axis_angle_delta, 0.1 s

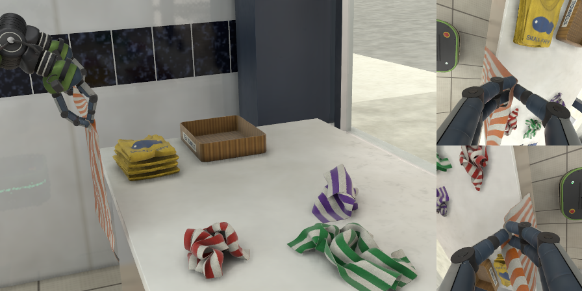R 415 -146 313, 37 -1 -93, -92 13 -37, 0, tips 0 -8 145, 12 3 146, -12 4 146. L 412 131 331, 37 2 -93, 92 14 37, 0, tips 0 10 144, 12 1 145, -12 -2 146. Base. Camera 340 -1486 644, 28 91 -30, 95 -30 -5

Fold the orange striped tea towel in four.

right position: 2.2 -0.2 -1.3; rotation: 0.26 0.97 0.00 4.8; thumb: 0.0 2.3 -1.4; index: 0.0 -1.9 -1.0; middle: 0.0 -1.7 -0.9
left position: 2.2 -0.2 -1.2; rotation: -0.27 0.96 0.00 4.6; thumb: 0.0 -2.0 -1.1; index: 0.0 1.5 -0.8; middle: 0.0 1.7 -0.9
base: 0.0 0.0 0.0
